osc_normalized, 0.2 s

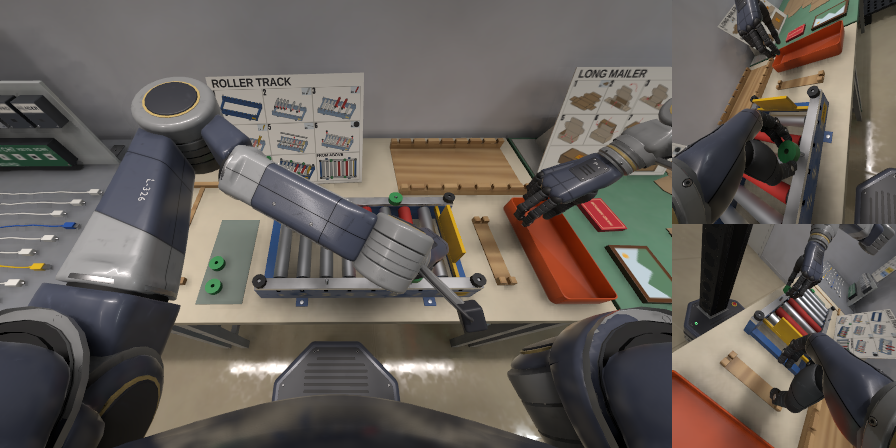R 396 -432 153, 0 0 -100, -18 98 0, 40, tips 14 19 124, 23 74 125, 6 74 126, -10 40 66, -21 39 60. L 283 -158 127, 0 0 -100, -65 76 0, 27, tips 15 -25 124, 24 -67 125, 6 -66 125, -10 -43 56, -22 -42 51. Base. Head 0 56. Camera 104 -3 562, 56 0 -83, 0 -100 0

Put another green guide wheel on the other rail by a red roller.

[-0.001, -0.002, 0.000, 0.000, 0.000, 0.000, 0.16, 0.000, 0.000, 0.000, 0.000, 0.000, 0.000, 0.000, 0.000, 0.000, 0.000, 0.000, 0.000, 0.000, 0.000, 0.000, -0.013, -0.028, -0.088, 0.000, 0.000, 0.000, 0.75, 0.000, 0.000, 0.000, 0.000, 0.000, 0.000, 0.000, 0.000, 0.000, 0.000, 0.000, 0.000, 0.000, 0.000, 0.000, 0.000, 0.000, 0.000, 0.000, 0.000]
